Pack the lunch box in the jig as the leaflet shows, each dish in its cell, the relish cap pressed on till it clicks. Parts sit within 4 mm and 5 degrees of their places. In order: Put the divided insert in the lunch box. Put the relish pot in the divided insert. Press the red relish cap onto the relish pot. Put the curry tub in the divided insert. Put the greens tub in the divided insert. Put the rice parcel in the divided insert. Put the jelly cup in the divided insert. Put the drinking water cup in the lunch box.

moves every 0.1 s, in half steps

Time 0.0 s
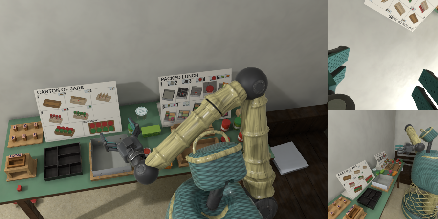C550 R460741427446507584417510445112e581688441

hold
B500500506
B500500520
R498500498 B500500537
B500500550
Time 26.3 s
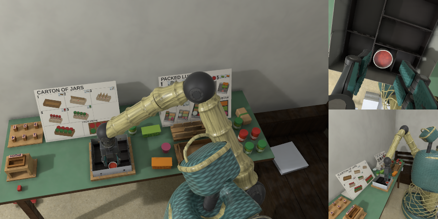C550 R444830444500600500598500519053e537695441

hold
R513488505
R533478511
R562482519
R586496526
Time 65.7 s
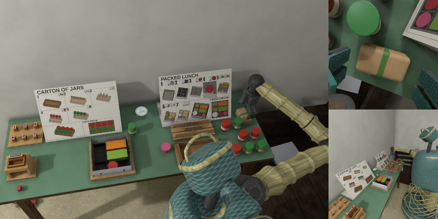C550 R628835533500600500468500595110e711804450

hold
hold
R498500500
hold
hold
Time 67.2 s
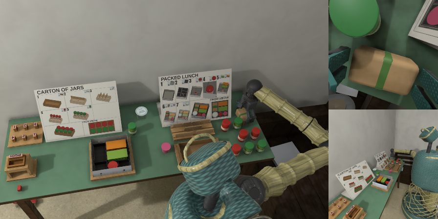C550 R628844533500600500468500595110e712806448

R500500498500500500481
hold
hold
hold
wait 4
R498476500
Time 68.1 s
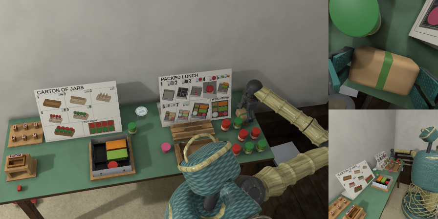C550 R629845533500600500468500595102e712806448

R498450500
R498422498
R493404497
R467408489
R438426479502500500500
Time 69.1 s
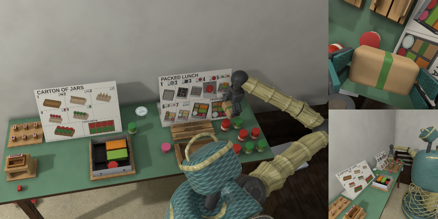C550 R599819523501600503470498595102e701789466

R391500463503502503500
R394502464
R396500464501502504500
R391496463502502502500
R389496463502502502500
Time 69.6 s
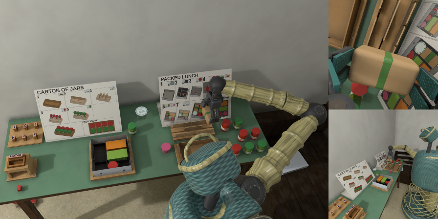C550 R569819513500600505472495596102e685776482

R391496463502502502500e421452559
R391498463e413454559
R391498463503502503500e409456553
R389498463e405456550
R391498463503502503500e397456546
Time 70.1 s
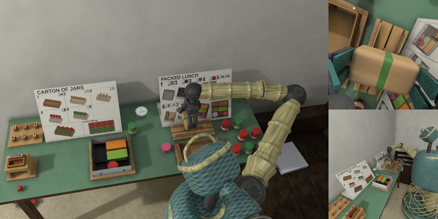C550 R539819502499600507474493596102e660762498

R390498465e393458543
R392498465502502502500e389462537
R389498463e384464532
R391498463503502503500e384466524
R389498463503502503500e382468520
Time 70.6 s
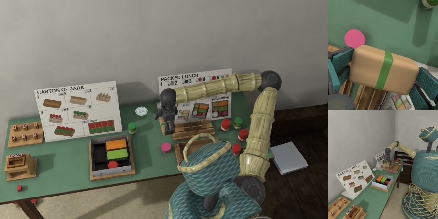C550 R509819492498600510476490597102e628751507

R389498463e380474515
R389498463502502502500e379476509
R390498465505502503500e382480504
R390496465e383482498
R389498463503502503500e383486491
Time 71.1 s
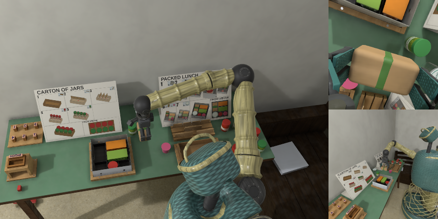C550 R479818482498599512477488597102e595745509

R389498463e384488487
R390498465502502502500e385490483
R389498463503502503500e386494476
R389498463505502503500e389496472
R392498465e392498467
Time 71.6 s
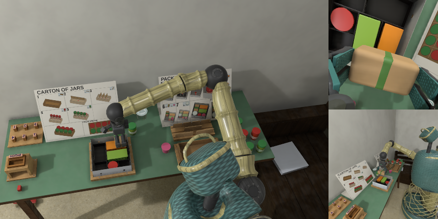C550 R449818472498599514479486597102e563742503

R389500463503502503500e393502462
R394506466503502503500e399508463
R418530473e418518473
R445554484503500503500e442528486
R472558494e469528497
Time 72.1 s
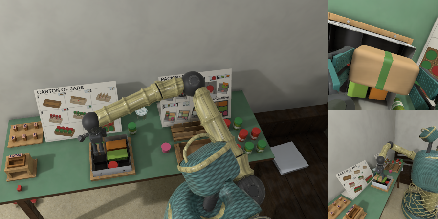C550 R425825464497599516481483597102e538746495

R492544500e488520503
R498522500e497512503
hold
hold
R502498500
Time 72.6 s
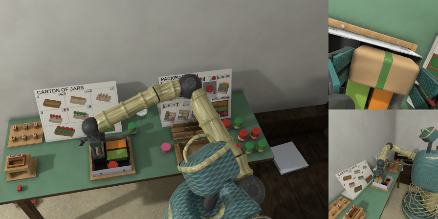C550 R424831463496599517481483597102e536749496

R502502502
R502516502
R500532502502502498500
R500540502e491520504
R500540500500500500500
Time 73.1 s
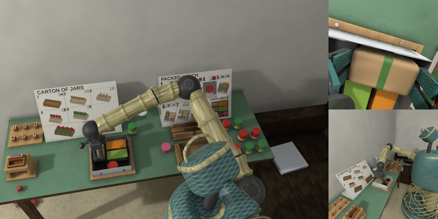C550 R424838464497598517481483597102e535752496

R502530500
R502516500
R500508500
R500502500
hold
hold
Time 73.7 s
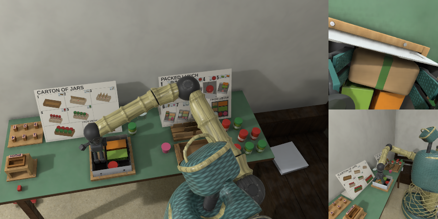C550 R425842464497599517481483597102e535754497

hold
hold
R502500500
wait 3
R500502500502500500510
hold
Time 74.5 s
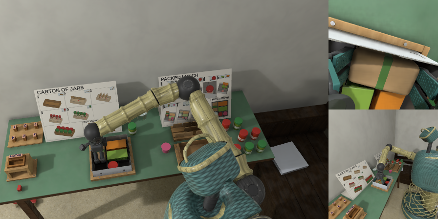C550 R425842464497599517481483597102e535754497

R500500498
R500496498
R500496500500500500486
R500498500
hold
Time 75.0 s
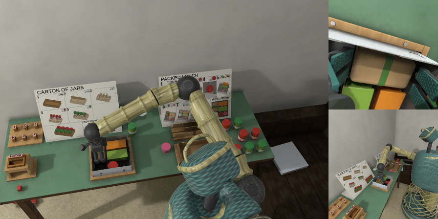C550 R425842464497598517481483597099e535753497

hold
R500500502
R499500504
R499498504
hold
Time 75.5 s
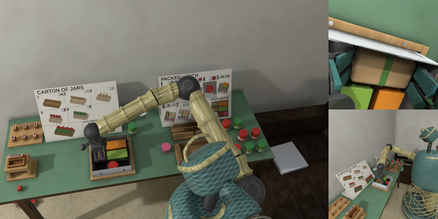C550 R425842464497598517481483597098e535753497

R500496500
R502490498
R502484498e502498502
R501480496
R499476496
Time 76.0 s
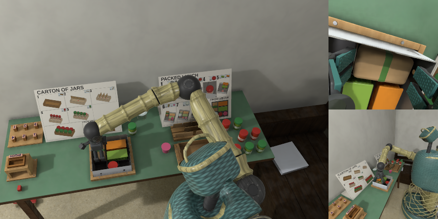C550 R425839464497598517481483597098e535752497

R501466494
R500460492e505484495
R501464494
R501476496
R501488496
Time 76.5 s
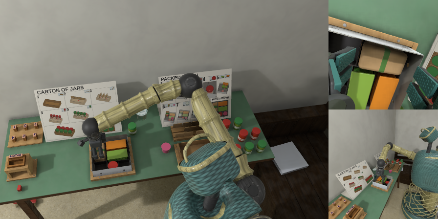C550 R425830463497598517481482597098e537748495

R500496498
hold
R500500500
R508494500498506500500
R523482503498518500500
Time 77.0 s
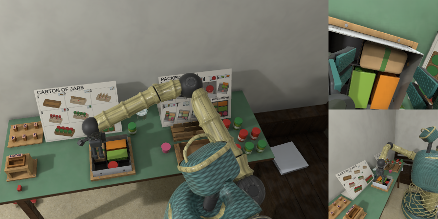C550 R426829462497599517483483597098e537747495

R546480506498530500495e537482510
R576490510496540499500e560484521
R597498513494546499490e579480525
R608498517494550501500e592478526
R612500514494552501494e598480525
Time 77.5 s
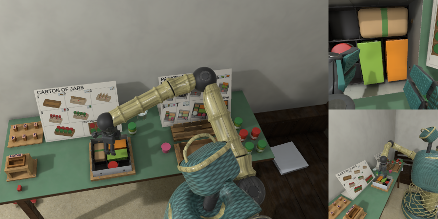C550 R447826465502599513521487597088e555741500

R612500516494552499500e599482521
R612500516492554500496e604484518
R612500516492554502500e609486512
R614500515494552501497e615488509
R612500516496552501500e616492505
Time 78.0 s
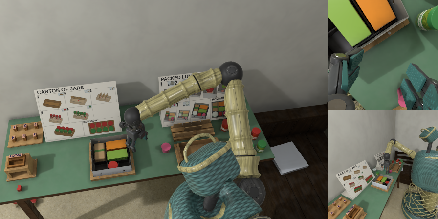C550 R478827470504600506565493575076e585737505

R610500516497552503497e620492498
R612500514495552503500e623498493
R607502513495552503497e621504491
R595512513497550503500e606508489
R570522509498542500500e578510491
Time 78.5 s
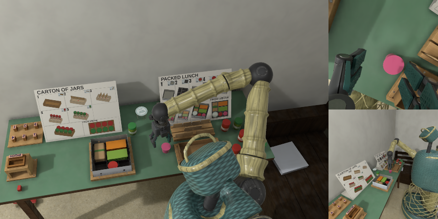C550 R507828474501600501593499536070e618737503

R538530504498532500500e536512498
R513526501498520500500e511508502
R502514502e500504502
Re498502500
hold
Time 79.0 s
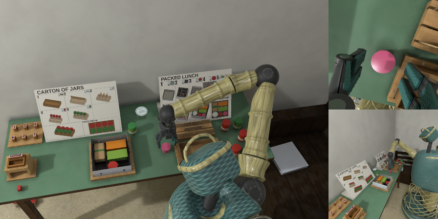C550 R512833475500600500598500520070e623739503

hold
hold
R498518498
R498536498
R498538498e488516511
R502528500e494514508
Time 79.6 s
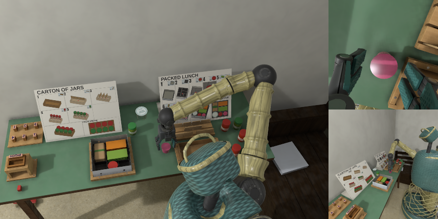C550 R512839475500600500598500520070e621741504

R502516500e497508505
Re498502502
hold
R500500498502502500472
hold
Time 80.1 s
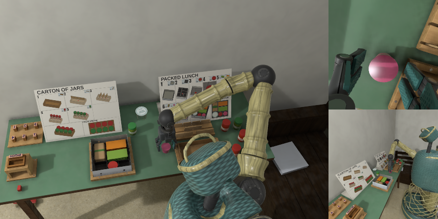C550 R512841475500600500598500519067e621742505

R500498500500500500500
hold
R500500500
hold
R498500498500500500490
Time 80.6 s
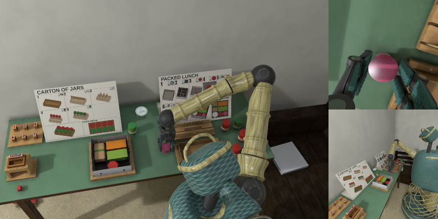C550 R512841475500600500598500519049e621742505

hold
R500500500
hold
hold
hold
hold
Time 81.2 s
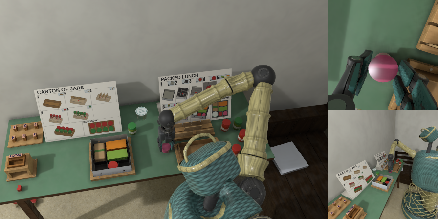C550 R512841475500600500598500519049e621742505

R500478500
R500452500502500498500e510482488
R498426498501500496500e508472482
R491414498501500494500e499462478
R461422492501500494500e459454481
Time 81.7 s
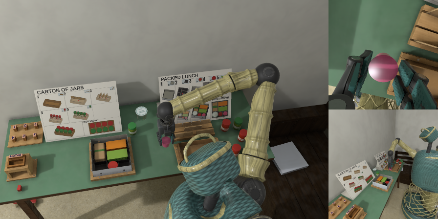C550 R511824474503600501598497519049e622735501

R429444485500500492500e416456490
R401470481502500491500e384464495
R393490479503500493500e372476498
R392500477501500496500e374486494
R392500475501500496500e379490490
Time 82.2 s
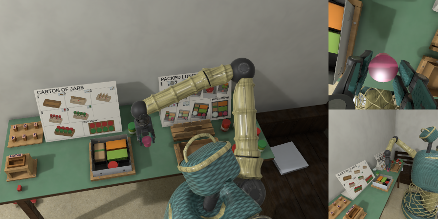C550 R484819469510599502598489519049e592727499

R396500464501500496500e379492482
R403498452503500495500e384490475
R414498435503500495500e390490467
R424504425501500496500e398492464
R442524433501500496500e411502471
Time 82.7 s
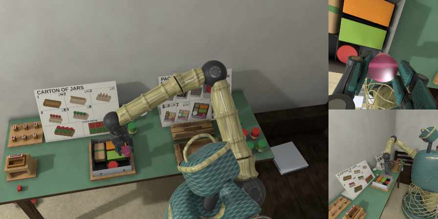C550 R459819452517599503597483519049e560724491

R460542451501500496500e428514481
R480548476e456518494
R494542493500500500500e478516503
R500522498500500500500
hold
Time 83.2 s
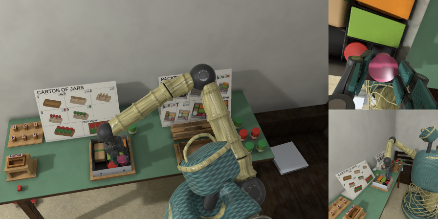C550 R455829447519598504596481519049e548728489

hold
R502500502
R502500502
hold
R500506498
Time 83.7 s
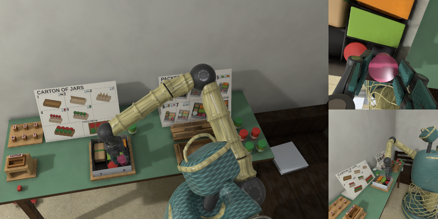C550 R456829447519598504596481519049e548728489

R502522498
R502532500502500502500e491512504
R500532500
R500528500
R500522498
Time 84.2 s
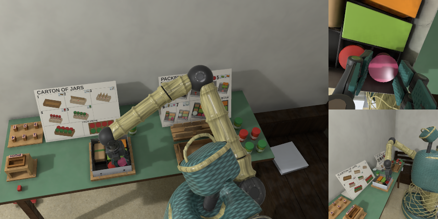C550 R456837447518598505596481519049e546730489

R500512498
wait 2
R500500500
R500500500
R500500500500500500510
R500498500500500500505
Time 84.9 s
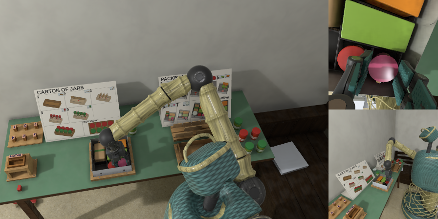C550 R456838447518598505596482519050e545731489

hold
R500500500
hold
hold
R500494498
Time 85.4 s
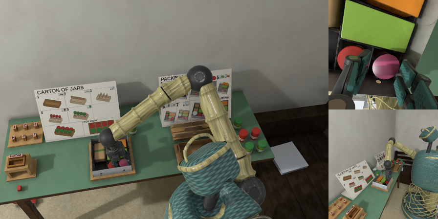C550 R456838447518598505596482519054e545731489

R498486498
R496476499e504496499
R493464497e506494499
R493460497
R493464497
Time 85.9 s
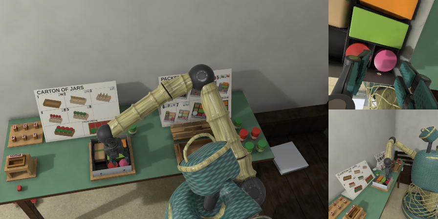C550 R454830447518598505596482519054e546728488

R496476499
R498490500
hold
hold
R503492514498494500500
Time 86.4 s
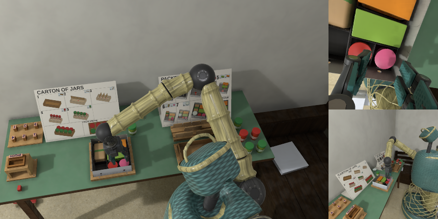C550 R454827447518598505596482519054e547727487

R507484533498488502505e529508518
R516490560499484504500e546516531
R522500581497480505507e556524541
R527504594495478505500e565528545
R529506602497476505505e567532542
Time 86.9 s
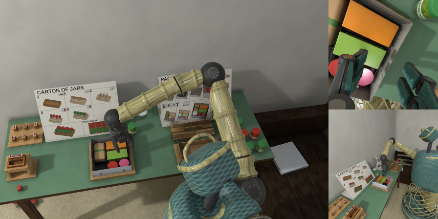C550 R459826467513599504592486537067e560732496

R529504602497476505500e566534538
R527504601497476505505e565532535
R528504605497476505500e563534533
R529504602497476505505e560534530
R529506602497476505500e557534526
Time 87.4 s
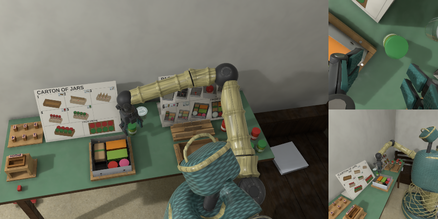C550 R467827496507600503581493558078e578741506

R527504603497476507505e554536523
R527504601497478507500e549536520
R526504599499478504504e543534517
R525504593499478504500e536530514
R522504579499482504500e529526512
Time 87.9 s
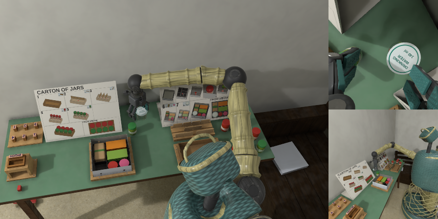C550 R474828523502600500567499574087e591751512

R518502562499486504500
R511500541500490502500
R504498520
hold
R500500498500500500500
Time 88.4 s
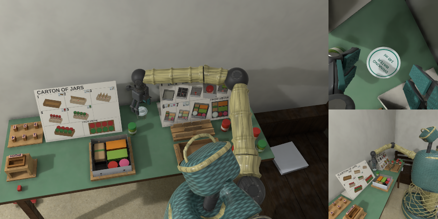C550 R476828531500600500562500578087e594754513

hold
R500502500
R500516500
R500534500
R500538500e497518507
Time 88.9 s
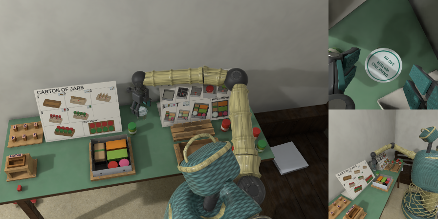C550 R477834531500600500562500578087e594755514

R500528498e497518507
R500514498
hold
hold
R500500500500500500469
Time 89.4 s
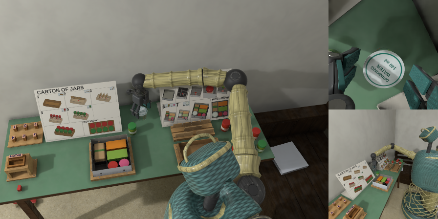C550 R477836531500600500562500578086e594758514

hold
hold
hold
hold
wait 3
R500476498500496500500
